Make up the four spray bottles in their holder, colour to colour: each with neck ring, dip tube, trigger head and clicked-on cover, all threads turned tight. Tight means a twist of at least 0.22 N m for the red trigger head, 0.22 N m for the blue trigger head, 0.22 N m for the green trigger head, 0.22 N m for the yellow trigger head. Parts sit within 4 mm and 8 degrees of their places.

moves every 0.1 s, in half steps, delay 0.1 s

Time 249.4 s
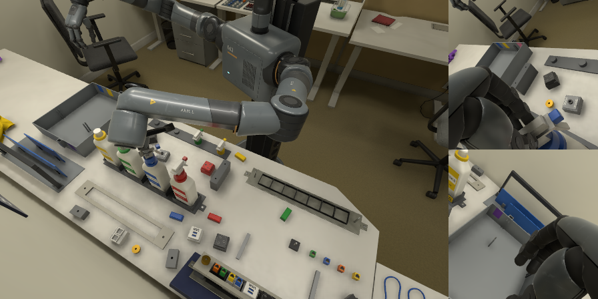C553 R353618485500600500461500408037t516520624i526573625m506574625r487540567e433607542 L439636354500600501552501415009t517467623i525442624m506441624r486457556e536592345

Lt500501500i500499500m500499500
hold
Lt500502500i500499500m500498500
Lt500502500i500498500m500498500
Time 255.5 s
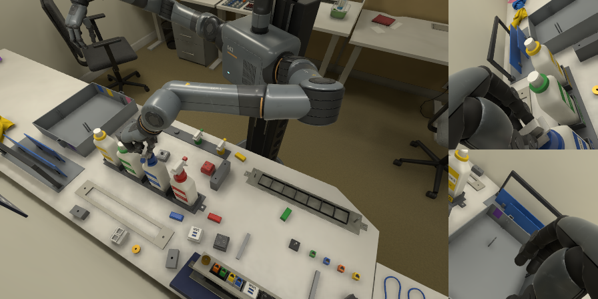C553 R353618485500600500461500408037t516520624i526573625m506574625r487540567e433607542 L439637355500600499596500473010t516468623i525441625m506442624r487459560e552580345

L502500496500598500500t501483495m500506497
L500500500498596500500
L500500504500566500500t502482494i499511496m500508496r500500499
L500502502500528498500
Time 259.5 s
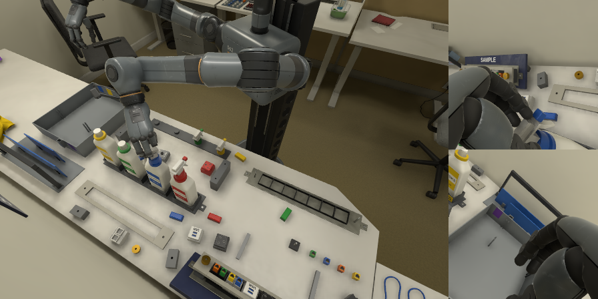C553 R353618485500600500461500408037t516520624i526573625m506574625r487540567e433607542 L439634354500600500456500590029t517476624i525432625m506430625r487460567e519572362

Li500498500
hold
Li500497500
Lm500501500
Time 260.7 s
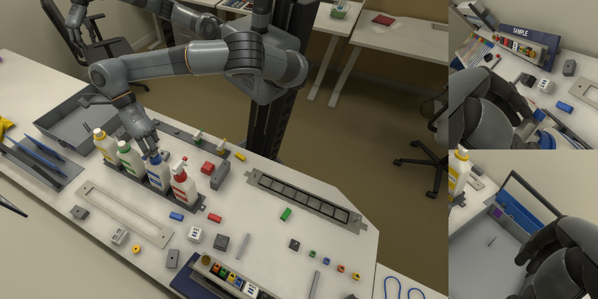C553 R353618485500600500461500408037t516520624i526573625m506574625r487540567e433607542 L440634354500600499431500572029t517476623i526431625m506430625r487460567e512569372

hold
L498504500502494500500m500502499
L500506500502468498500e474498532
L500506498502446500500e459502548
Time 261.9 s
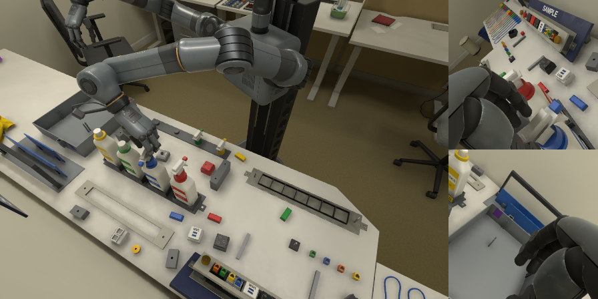C553 R353618485500600500461500408037t516520624i526573625m506574625r487540567e433607542 L440634354500600500413500549030t517476623i526429625m506431624r487460567e506570379

hold
hold
hold
hold
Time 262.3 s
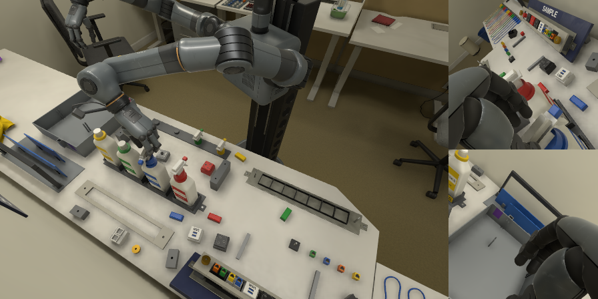C553 R353618485500600500461500408037t516520624i526573625m506574625r487540567e433607542 L440634354500600500413500549029t517476623i526430625m506431624r487460567e506570379

hold
hold
hold
hold
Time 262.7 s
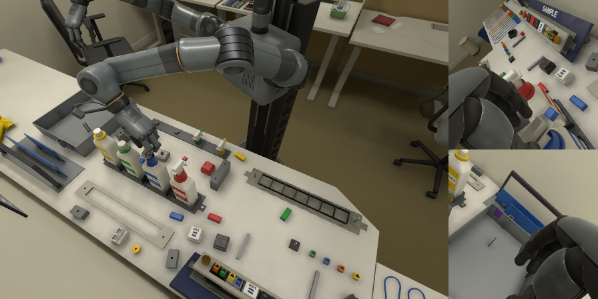C553 R353618485500600500461500408037t516520624i526573625m506574625r487540567e433607542 L440634354500600500413500549029t517476623i526430625m506431624r487460567e506570379

L500500498500466500500e477514523
L500500498500438500500
L498500500500454500500
L500500500
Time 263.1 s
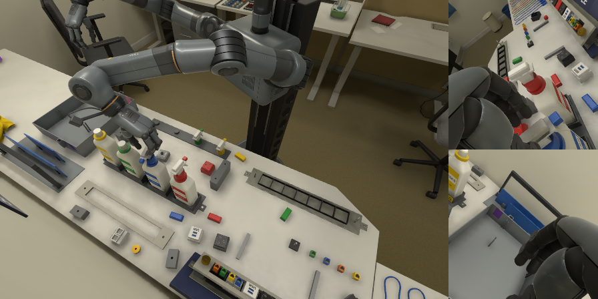C553 R353618485500600500461500408037t516520624i526573625m506574625r487540567e433607542 L440634354500600500403500524029t517476623i526430625m506431624r487460567e502573382

hold
hold
hold
hold
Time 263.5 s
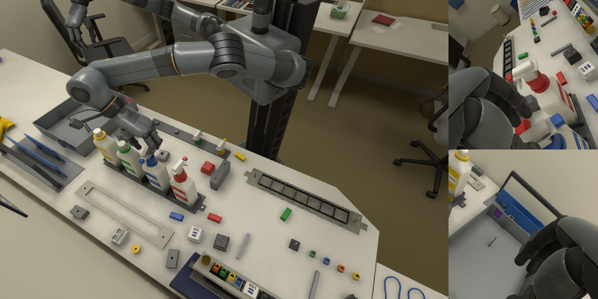C553 R354618485500600500461500408037t516520624i526573625m506574625r487540567e433607542 L440634354500600500402500521029t517476623i526430625m506431624r487460567e501575382

hold
L498506498500510500500t500495500i500505500m500504500
L496512496500518500500
L498514498500514500500i499505500m500504500
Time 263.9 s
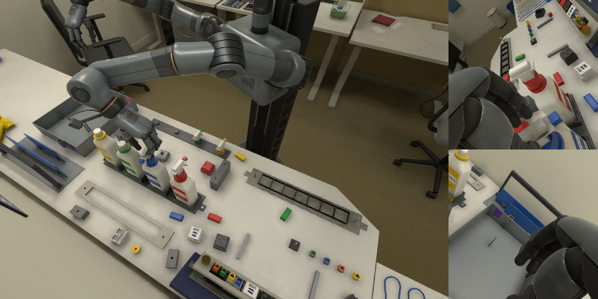C553 R353618485500600500461500408037t516520624i526573625m506574625r487540567e433607542 L439635354500600500403500526025t517474624i525432625m506433624r487460567e501575382

L500510498t500496500i499505500m500504500
L500506500t500496500i499505500m500504500
L500502500t500496500i500501500m500504500
Lt500501500i500499500m500504500
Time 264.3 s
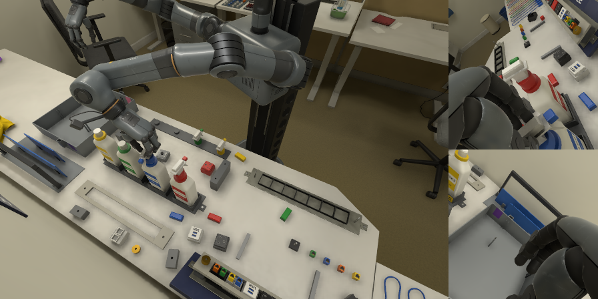C553 R353618485500600500461500408037t516520624i526573625m506574625r487540567e433607542 L439637354500600500405500530015t517469624i525438625m506438624r487460567e501575381

L500502500500504500500m500504500
L500502500500524500500t501493498i500505499m500502499e510480501
L500500500500548500500t501491498r500500498
L502500500500574500500
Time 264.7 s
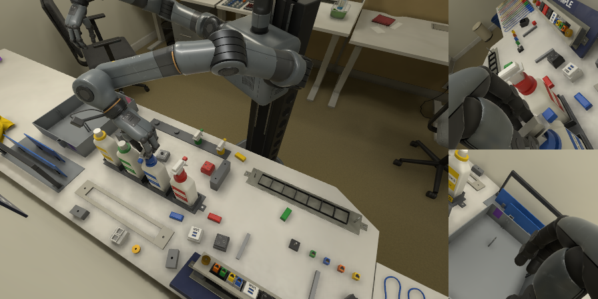C553 R353618485500600500461500408037t516520624i526573625m506574625r487540567e433607542 L439637354500600500409500542014t517469623i525437625m506440624r487460567e502573381

L502500498500594502500e557440483
L500500498500602502500t500494499r500499499
L500500500498604502500
L500500500498604502500e580462463
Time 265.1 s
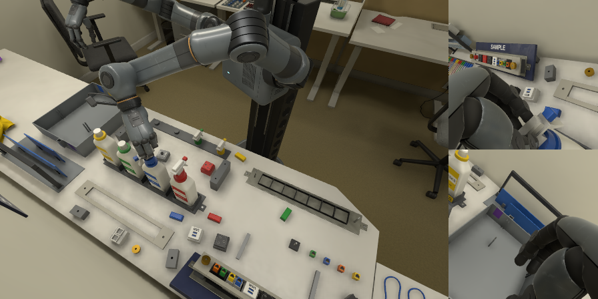C553 R353618485500600500461500408037t516520624i526573625m506574625r487540567e433607542 L439637353500600500457500590012t517468623i525437625m506440624r487459565e513562378

L502500500500604500500
L502500500500604500500t499494498i500505498m500502499r500500499
L500500500500604502500e585502447
L500500498500604502500t500493498i500506499m500503500
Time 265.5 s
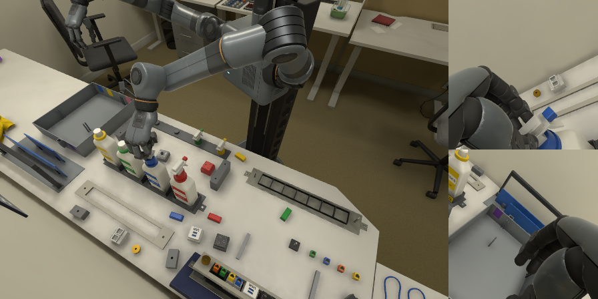C553 R353618485500600500461500408037t516520624i526573625m506574625r487540567e433607542 L439637354501600500534500594011t517467624i525438625m506440624r487459564e531556368

L500498498500602502500t501491498e575522452
L500498498500596502500
L500498498500590502500t501488497i499507498m500504498r500500499
L498498496500584502500t501487496i499508497m500505497
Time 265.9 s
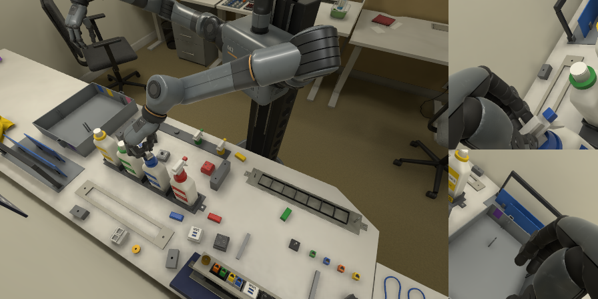C553 R353618485500600500461500408037t516520624i526573625m506574625r487540567e433607542 L439637354501600499589500545011t517467624i525439625m506441624r487459563e546560358

L498498496500580502500t501486495i499509497m500506497r500500499e521564453
L498498496500580502500e511586445
L502498494500582500500t501484495m500507497r500500499e495594452
L502498496500584500500e476586465
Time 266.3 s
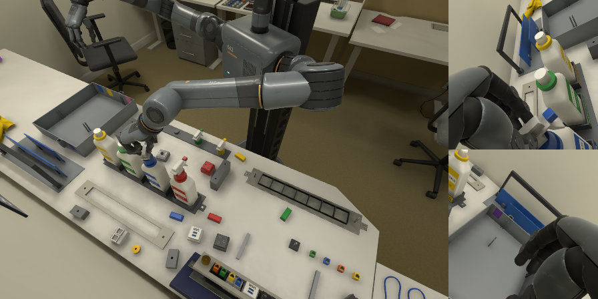C553 R353618485500600500461500408037t516520624i526573625m506574625r487540567e433607542 L438637354500600499599500485010t517467623i525439625m506441624r487459562e551573349

L502500498500580500500t502482495i499510497m500508497r500500499
L500500500500568500500t502481493m500508496
L500500502500560498500t500480493i499512496m500508496
L500500502500556498500
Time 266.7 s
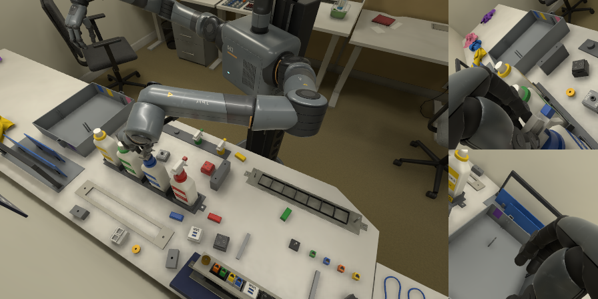C553 R353618485500600500461500408037t516520624i526573625m506574625r487540567e433607542 L439637354499600500577500436010t520466624i525438625m506442624r487459561e545587344

L502500500500554500500t498478492i499515495m500508496r500499499e450516509
L502500500500554500500t496477491
L500500500498542500500t495476491i499517494m500504498
L500502500
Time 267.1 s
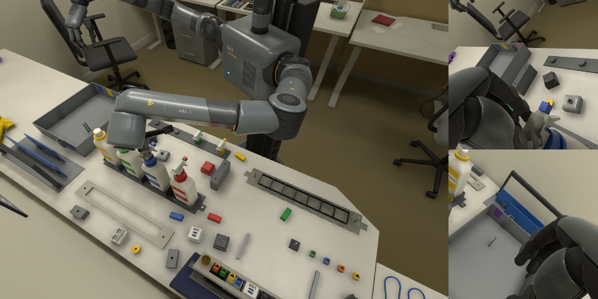C553 R353618485500600500461500408037t516520624i526573625m506574625r487540567e433607542 L439637354499600501547501412008t523466624i525436626m506447622r487458560e535592345

Lt493474489i498519493r500500499
L502502500500504498500
Lt492473488i498521492m500504498r500500499
hold
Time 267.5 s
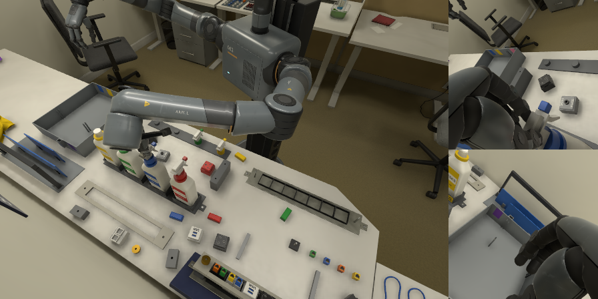C553 R354618485500600500461500408037t516520624i526573625m506574625r487540567e433607542 L439637354499600501544501410008t523466624i525436626m506447622r487458560e533592346

Lt494473488i499520493r500500499
L502500500t495487495i499510497m500502499
Lt500501500i500499500m500499500r500500501
Lr500500501
Lt499501500i500498500m500498500
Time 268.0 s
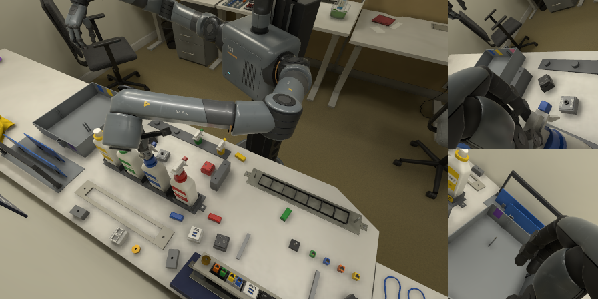C553 R353618485500600500461500408037t516520624i526573625m506574625r487540567e433607542 L439637354500600501544501410009t524467624i525435626m506447622r487458559e533592346

Lt499502500i500498500m500497500
Lt499503500i500497500m500496500
Lt496509500i501494499m500489502r500501503
Lt494512499i501492498m500485502r500501505
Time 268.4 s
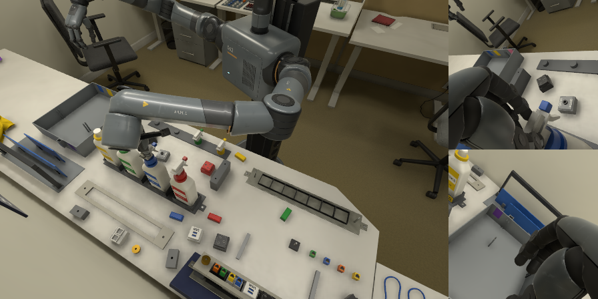C553 R353618485500600500461500408037t516520624i526573625m506574625r487540567e433607542 L439637354500600500542500409015t524470624i525432626m506443622r487458560e532592346

Lt495509500i500495499m500487502r500501505
Lt497504500i500499500r500501504
L500500500i500501500
Lt499499500
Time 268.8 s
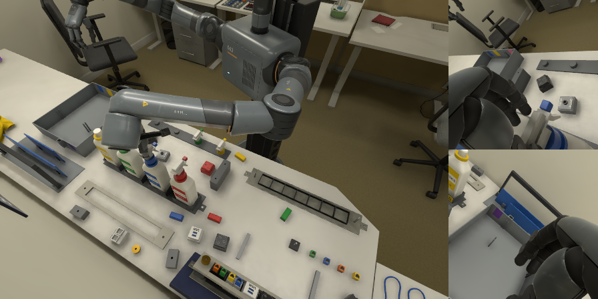C553 R353618485500600500461500408037t516520624i526573625m506574625r487540567e433607542 L439637354500600500542500409037t518480624i526426625m506428624r487460565e532592346

hold
Lm500499500
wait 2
L500488500
L500474500
L500454500
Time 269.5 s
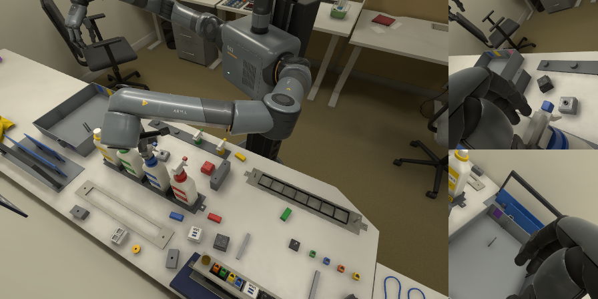C553 R353618485500600500461500408037t516520624i526573625m506574625r487540567e433607542 L439635354500600500542500409036t517479624i526427625m506427624r487460566e532592346

L502438502e494474508
L502438502e495470510
L500450500
L500472500
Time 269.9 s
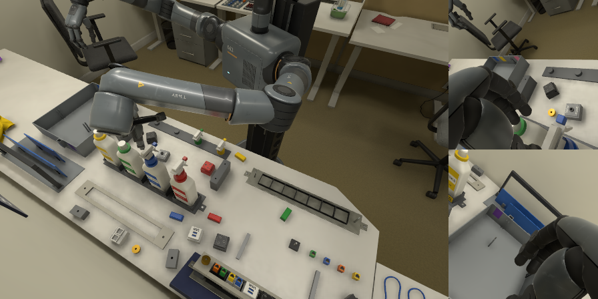C553 R353618485500600500461500408037t516520624i526573625m506574625r487540567e433607542 L439623354500600500542500409036t517479624i526427625m506427624r487460566e531587348

L500490500
hold
hold
hold
B500500506
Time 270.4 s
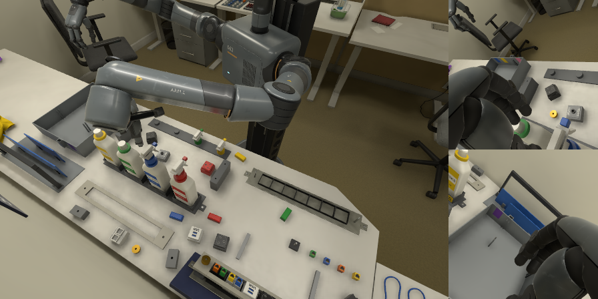C553 R353618485500600500461500408037t516520624i526573625m506574625r487540567e433607542 L439621354500600500542500409036t517479624i526427625m506427624r487460566e531586349

B500500521
R500500498 L502500498 B500500540
R502498494 L506500494 B500500553
R504498492 B500500552
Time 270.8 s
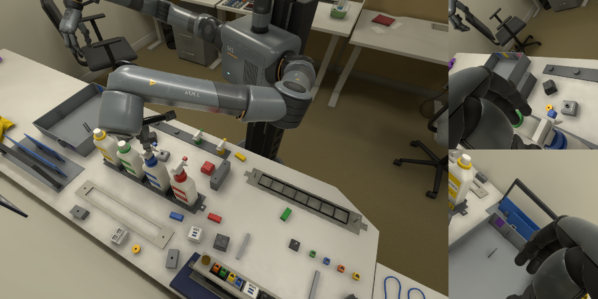C553 R352618471500600500468500405037t516520624i526573625m506574625r487540567e429607536 L448621347500600500549500413036t517479624i526427625m506427624r487460566e537586348

R504498496 B500500538
L498500504 B500500516
R497500510 L492498508
hold
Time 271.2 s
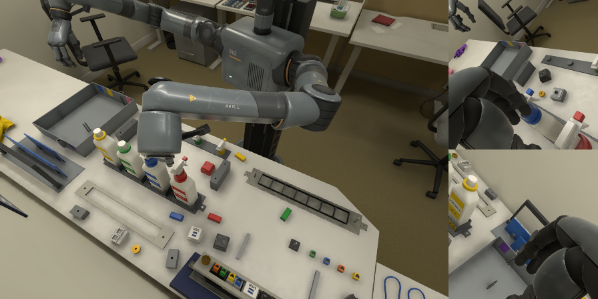C553 R354618451500600501478501402037t516520624i526573625m506574625r487540567e422607522 L461621337500600501557501418036t517479624i526427625m506427624r487460566e552586348

hold
hold
hold
hold
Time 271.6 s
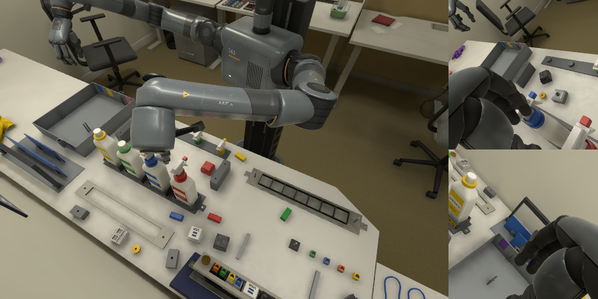C553 R353618454500600500477500403037t516520624i526573625m506574625r487540567e422607523 L459621338500600500557500418036t517479624i526427625m506427624r487460566e550586348

hold
hold
hold
R514504495500492500500t501503500i500496500m500497500
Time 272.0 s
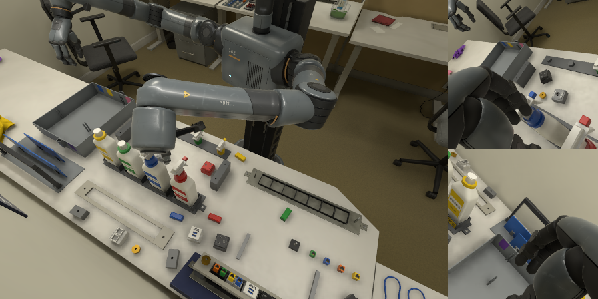C553 R353618454500600500477500403037t516520624i526573625m506574625r487540567e422607523 L459621338500600500557500418036t517479624i526427625m506427624r487460566e550586348

R525508491500484500500i500497499m500499499
R541514484500474500500t501507499i500495499m500497499r500500498
R553518479500466500500t500501500i500498500m500499500r500501500
R561522476500462500500t500504499i500497500m500498500r500500499
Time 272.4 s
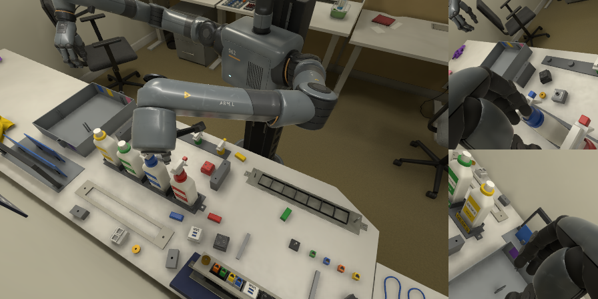C553 R360620451500600500492500400029t517525623i526569624m506571624r487540566e423608524 L459621338500600500557500418036t517479624i526427625m506427624r487460566e551586348

R567524474500462498500t500499500i500501500r500500501
R571526472500462498500m500499500
R572526472498462500500
R576528470500462500500
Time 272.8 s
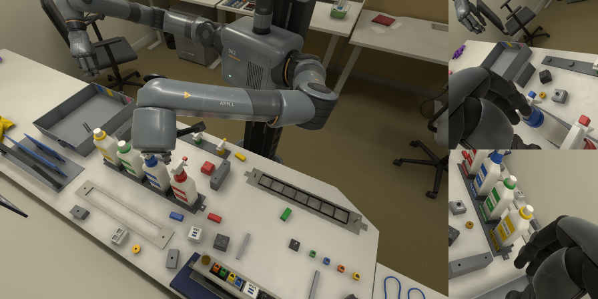C553 R375626445500600500520500402029t517525623i526569624m506570624r487540566e424611526 L459621338500600500557500418036t517479624i526427625m506427624r487460566e551586348

R582530467500462498500e502518504
R588532465500464498500e502516504
R592534465500464498500e500520498
R596534462500466498500e498522494
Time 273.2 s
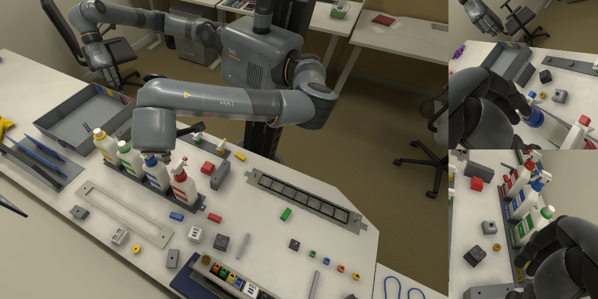C553 R393633438499600500547501412029t517524623i526570624m506570624r487540566e424615527 L459621338500600500557500418036t517479624i526427625m506427624r487460566e551586348

R596534462500468500500
R596536462500470500500
R596534460498474498500
R596534460498478498500
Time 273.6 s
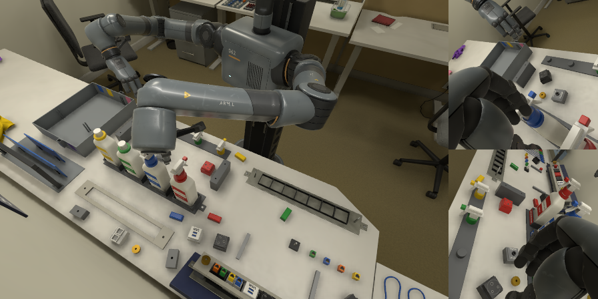C553 R414640430499600501566501425029t517524623i526570624m506570624r487540566e423620525 L459621338500600500557500418036t517479624i526427625m506427624r487460566e550586348

R596536462500480498500
R596536462500480500500
R596536462500482500500
R596534462498486500500e492524464
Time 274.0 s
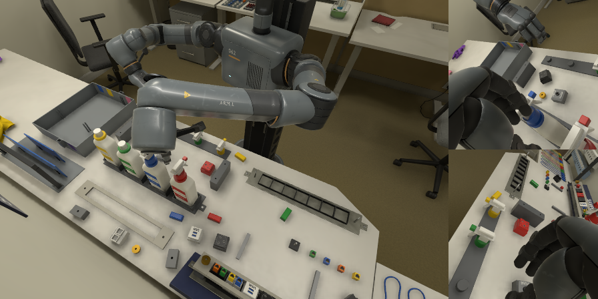C553 R435648422499600501577501437029t517524623i526570624m506570624r487540566e422626519 L459621338500600500557500418036t517479624i526427625m506427624r487460566e550586348

R596534462498488498500e492522458
R596536462500488498500
R596536462500490500500
R596536462498492500500
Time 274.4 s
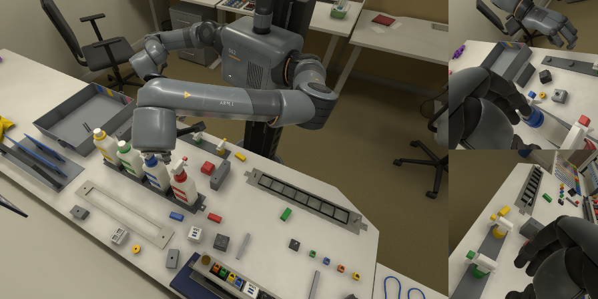C553 R456656414500600501583501444029t517524623i526570624m506570624r487540566e419631509 L459621338500600500557500418036t517479624i526427625m506427624r487460566e551586348

R596536462498492500500
R596534462498492500500
R596534462498494500500
R594536463498496500500
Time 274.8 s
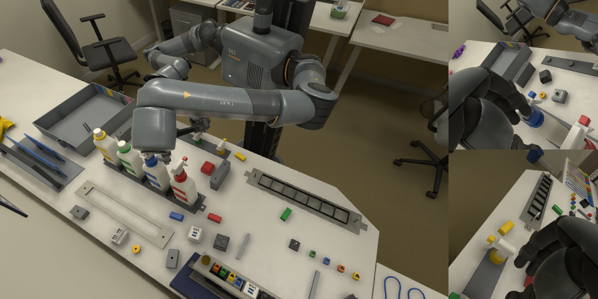C553 R477664405500600501586501450029t517524623i526570624m506570624r487540566e419639494 L459621338500600500557500418036t517479624i526427625m506427624r487460566e551586348

R590534465500496500500
R571528472500496500500
R549520479
R523510489498500498500
